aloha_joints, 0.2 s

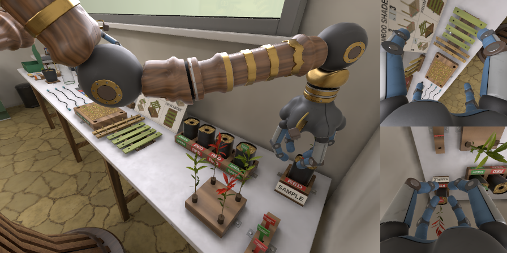R joints 15 26 28 80 -8 -96 -84, 645 -607 239, 13 -3 -99, 74 66 8, 40, tips 0 -30 179, 30 0 179, 0 30 179, -30 0 179. L joints -90 40 109 135 -27 -100 32, 519 203 367, 32 -3 -95, -31 -95 -8, 195, tips 0 110 179, 110 0 179, 0 -110 179, -110 0 179. Torso joints 694. Base. Camera 157 -636 561, 64 56 -53, 67 -74 2
[-1.566, 0.703, 1.902, 2.358, -0.471, -1.743, 0.552, 1.00, 0.000, 0.110, 0.179, 0.110, 0.000, 0.179, 0.000, -0.110, 0.179, -0.110, 0.000, 0.179, 0.264, 0.462, 0.492, 1.392, -0.144, -1.682, -1.474, 0.20, 0.000, -0.030, 0.179, 0.030, 0.000, 0.179, 0.000, 0.030, 0.179, -0.030, 0.000, 0.179, 0.694, 0.000, 0.000, 0.000]

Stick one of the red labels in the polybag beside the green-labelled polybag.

[-1.565, 0.702, 1.902, 2.358, -0.471, -1.744, 0.551, 1.00, 0.000, 0.110, 0.179, 0.110, 0.000, 0.179, 0.000, -0.110, 0.179, -0.110, 0.000, 0.179, 0.322, 0.441, 0.504, 1.384, -0.129, -1.703, -1.546, 0.20, 0.000, -0.030, 0.179, 0.030, 0.000, 0.179, 0.000, 0.030, 0.179, -0.030, 0.000, 0.179, 0.694, 0.000, 0.000, 0.000]
